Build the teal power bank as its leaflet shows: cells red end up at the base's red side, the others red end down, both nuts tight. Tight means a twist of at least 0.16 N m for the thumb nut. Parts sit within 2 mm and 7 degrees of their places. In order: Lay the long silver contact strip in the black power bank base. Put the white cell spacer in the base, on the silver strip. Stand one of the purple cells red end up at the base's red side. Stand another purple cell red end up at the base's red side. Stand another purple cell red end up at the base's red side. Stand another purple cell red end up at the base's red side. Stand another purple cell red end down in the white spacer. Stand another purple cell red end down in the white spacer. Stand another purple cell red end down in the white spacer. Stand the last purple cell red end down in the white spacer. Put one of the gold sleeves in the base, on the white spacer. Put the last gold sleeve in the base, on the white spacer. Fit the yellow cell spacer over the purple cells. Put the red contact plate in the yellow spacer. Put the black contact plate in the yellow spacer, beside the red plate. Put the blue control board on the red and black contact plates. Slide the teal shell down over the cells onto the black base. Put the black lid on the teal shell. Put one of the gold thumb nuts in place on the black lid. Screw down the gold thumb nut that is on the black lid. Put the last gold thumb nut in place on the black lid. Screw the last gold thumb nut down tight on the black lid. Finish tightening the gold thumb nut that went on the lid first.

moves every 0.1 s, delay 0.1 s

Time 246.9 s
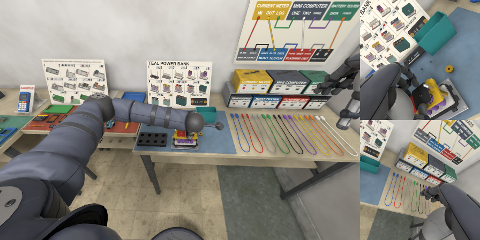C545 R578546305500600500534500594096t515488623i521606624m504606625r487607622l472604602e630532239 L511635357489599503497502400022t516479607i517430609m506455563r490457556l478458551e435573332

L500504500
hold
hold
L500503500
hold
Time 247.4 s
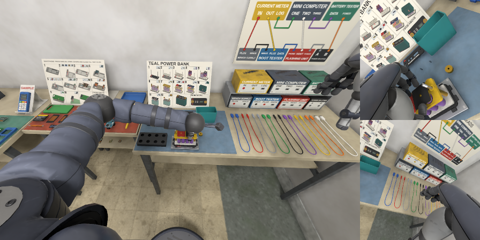C545 R578546305500600500534500594096t515488623i521606624m504606625r487607622l472604602e630532239 L511635357489599503497503400022t516479607i517429609m506455563r490457556l478458551e435573332

hold
L500500500
L500497500
L500497500
hold
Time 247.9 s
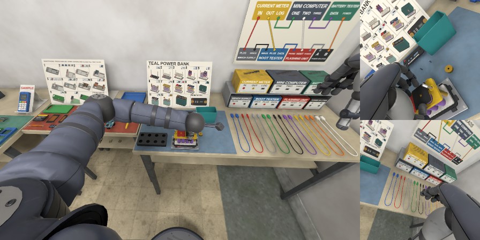C545 R578546305500600500534500594096t515488623i521606624m504606625r487607622l472604602e630532239 L511635357489599503497502400022t516479607i517430609m506455563r490457556l478458551e435573332

L500500499
L500502499
L500504500
L500504500
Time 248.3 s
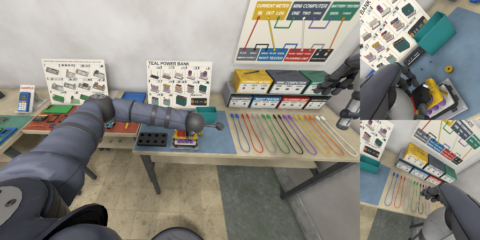C545 R578546305500600500534500594096t515488623i521606624m504606625r487607622l472604602e630532239 L511635357489599503497503400022t516479607i517430609m506455563r490457556l478458551e435573332

hold
hold
L500500500
hold
